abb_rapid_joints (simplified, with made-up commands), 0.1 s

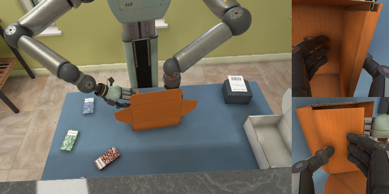R joints 58 61 -82 113 -44 10 45, 435 -114 123, 1 71 -70, 2 70 71, 22, tips 0 -20 143, 23 20 146, 0 20 146, -23 20 146. L joints 81 18 -114 97 -69 -13 78, 443 96 24, 0 10 -100, 3 99 10, 50, tips 0 35 145, 23 -34 147, 0 -33 147, -23 -33 147. Torso joints 808. Base. Camera 1023 -93 858, -64 5 -77, 15 99 -6
T_ROB_R: MoveAbsJ [57.6,61.1,-82.1,112.6,-43.6,10.0,45.5], v10, fine, tool0;
T_ROB_R: g_MoveTo 22.1;
T_ROB_R: Set_thumb [0.0,-19.8,142.5];
T_ROB_R: Set_index [23.0,20.0,145.9];
T_ROB_R: Set_middle [0.0,20.0,146.0];
T_ROB_R: Set_ring [-23.0,20.1,146.2];
T_ROB_L: MoveAbsJ [81.1,18.1,-114.4,97.4,-69.5,-12.9,77.9], v10, fine, tool0;
T_ROB_L: g_MoveTo 50.1;
T_ROB_L: Set_thumb [0.0,34.9,144.8];
T_ROB_L: Set_index [23.0,-33.6,146.8];
T_ROB_L: Set_middle [0.0,-32.9,146.9];
T_ROB_L: Set_ring [-23.0,-32.6,146.8];
Set_torso [808.3];
Set_base [0.0,0.0,0.0];

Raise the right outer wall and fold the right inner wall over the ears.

T_ROB_R: MoveAbsJ [62.5,57.3,-82.9,114.3,-53.5,1.5,51.3], v200, fine, tool0;
T_ROB_R: g_MoveTo 35.9;
T_ROB_R: Set_thumb [0.0,-29.4,145.8];
T_ROB_R: Set_index [23.0,26.4,146.3];
T_ROB_R: Set_middle [0.0,26.4,146.4];
T_ROB_R: Set_ring [-23.0,26.7,146.7];
T_ROB_L: MoveAbsJ [79.9,16.4,-115.4,94.9,-69.7,-13.2,78.1], v100, fine, tool0;
T_ROB_L: g_MoveTo 57.6;
T_ROB_L: Set_thumb [0.0,34.5,144.7];
T_ROB_L: Set_index [23.0,-44.8,148.8];
T_ROB_L: Set_middle [0.0,-40.5,149.3];
T_ROB_L: Set_ring [-23.0,-37.4,147.7];
Set_torso [806.8];
Set_base [0.0,0.1,0.0];
